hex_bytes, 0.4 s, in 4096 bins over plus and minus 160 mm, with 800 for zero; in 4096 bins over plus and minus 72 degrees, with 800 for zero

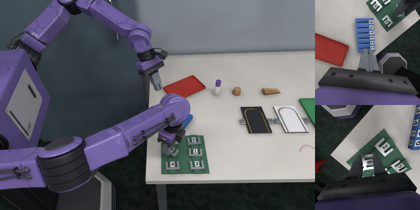R 10 702 456, -9 100 -1, 52 6 85, 31. L -24 611 684, 28 90 -33, -75 0 -66, 3. Camera 746, -3 72 69, 100 4 0

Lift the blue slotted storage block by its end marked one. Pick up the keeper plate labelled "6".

7E78058B77E780065EFED75F81F9758467F076D17E
